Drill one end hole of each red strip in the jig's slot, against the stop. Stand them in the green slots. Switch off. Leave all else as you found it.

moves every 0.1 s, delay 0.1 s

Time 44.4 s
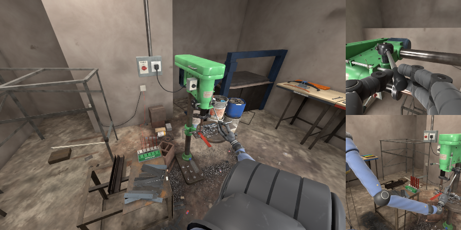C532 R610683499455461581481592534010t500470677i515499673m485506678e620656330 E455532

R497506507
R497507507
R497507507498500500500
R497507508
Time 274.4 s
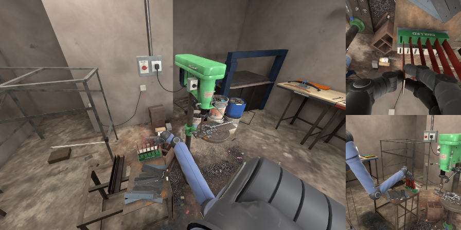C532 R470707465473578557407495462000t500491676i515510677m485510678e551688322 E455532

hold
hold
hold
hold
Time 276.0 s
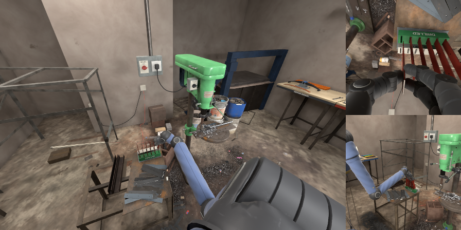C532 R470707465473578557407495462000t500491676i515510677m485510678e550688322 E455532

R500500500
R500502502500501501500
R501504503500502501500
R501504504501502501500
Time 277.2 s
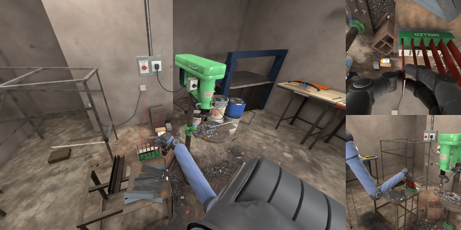C532 R471714468473577558406494465000t500491676i515510677m485510678e553687322 E455532

hold
hold
hold
hold
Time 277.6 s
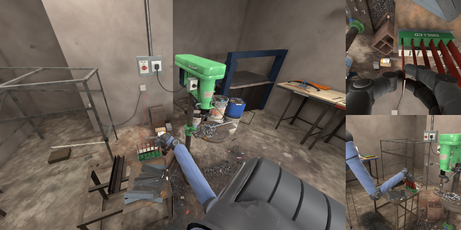C532 R471714468473577558406494465000t500491676i515510677m485510678e554687323 E455532

R502498497498500500500t500526485m500475487
R504496496496500499500
R501493499493500497500
R497490505490500494500
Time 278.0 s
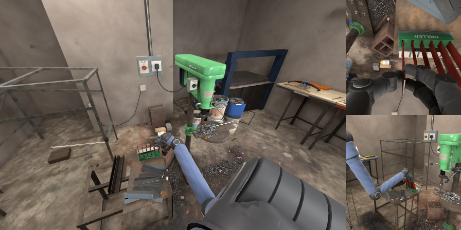C532 R472714467474580555406494465000t500491676i515510677m485509678e547687323 E455532

R492490512487499493500
R489492518485499493500
R488494522484499494500
R489496524483499496500
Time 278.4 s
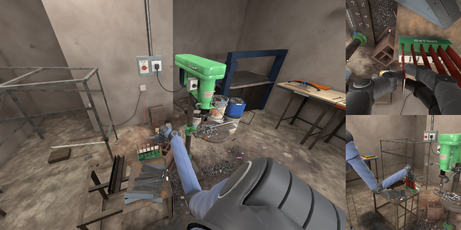C532 R469712473481590538406495465000t500491676i515510677m485509678e523680337 E455532

R492501520485497503500
R495505514489495510500
R498507507492495512500
R499505504495497511500
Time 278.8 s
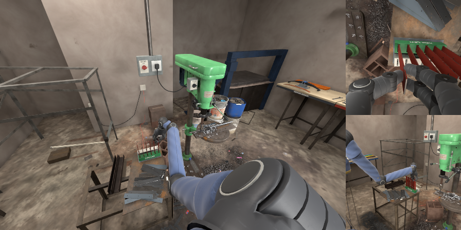C532 R466714480472594519410481462000t500491676i515510677m485509678e504669348 E455532

R500504502496498509500
R501505502496497509500
R501507502495496512500
R502509502495496514500t500525486i500476487m500474486
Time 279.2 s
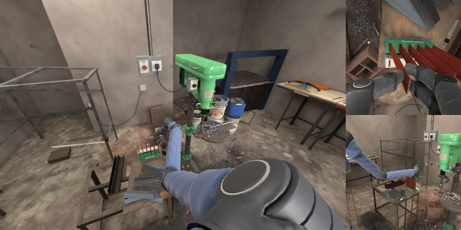C532 R465717482458590512415466459000t500491675i515510678m485510678e498662354 E455532

R500505500496497510500
R499501498498499504500t500524488
R499500497
hold
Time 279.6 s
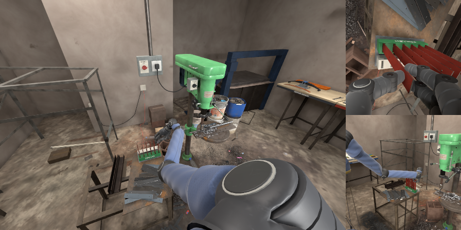C532 R465719483448585506421454458000t500492675i515511678m485511679e495658358 E455532

hold
hold
hold
R500498498t500523488m500472485
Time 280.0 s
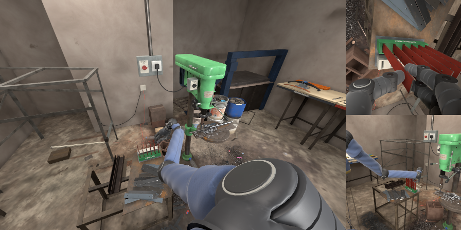C532 R465719483448585506421455459000t500492675i515511678m485511679e496658358 E455532

hold
R500498499
hold
R500497498
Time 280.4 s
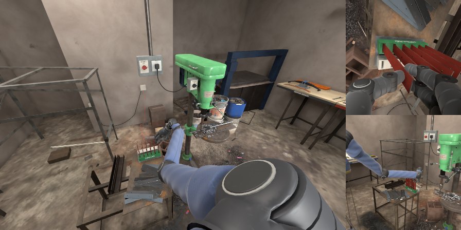C532 R466719482448585506421455459000t500492675i515511678m485511679e496658358 E455532

hold
hold
hold
Rt500522490m500473486
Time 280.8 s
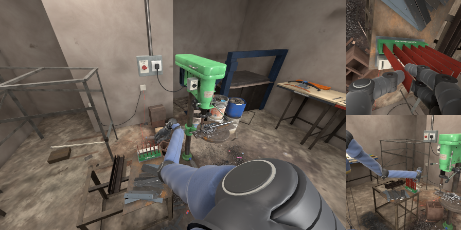C532 R466719482448585506421455459000t500492675i515511678m485511679e495658357 E455532

R500498499500500500500t500511495i500488494m500486494
Rt500500499i500500501m500500501
R500498498t500498500i500502500m500501500
Rt500497500i500502499m500502499
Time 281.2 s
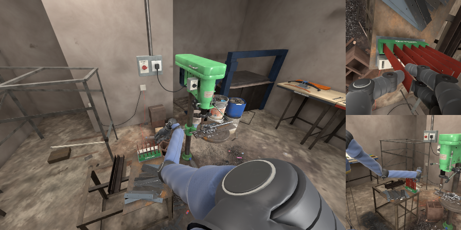C532 R466719482449586506421455459000t500490675i515513679m485512680e496658357 E455532

Rt500496500i500503499m500503499
Rt500494501i500504500m500505499
Rt500493501i500504500
Rt500496501i500502500m500502499
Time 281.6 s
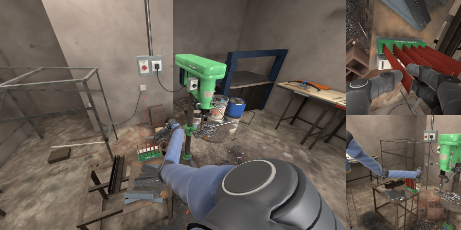C532 R466719482448585506421455459009t500485676i515516678m485516679e496658357 E455532

hold
Rt500499500
R500495499
R500491499500500501500
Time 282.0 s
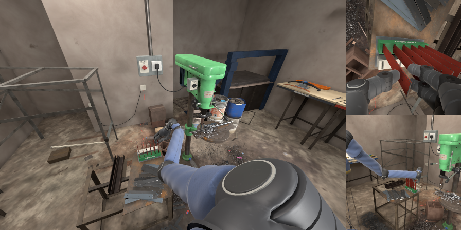C532 R466719482448585506421455459013t500482676i515518678m485517678e495658358 E455532

R501482499501500501500
R502473500502500499500t500498500i500501500m500502500
R504468501505500496500t500492500i500508500m500508500
R508467504508500493500m500508500
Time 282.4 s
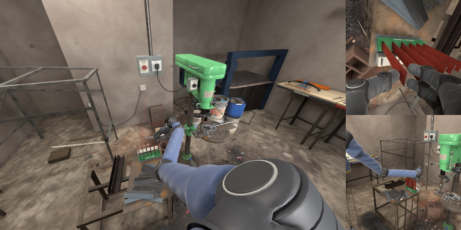C532 R466711483449585508421456458015t500480676i515518678m485518678e490656357 E455532

R511470506511499490500
R512472507514499489500
R513474506515499488500
R513473507515500488500
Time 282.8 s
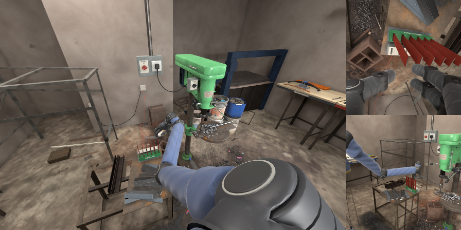C532 R471699486462589523416477451029t500474676i515525678m485525678e498663352 E455532

R513473507515500489500
R513474507515499489500
R514474507515499489500
R514474507515499489500
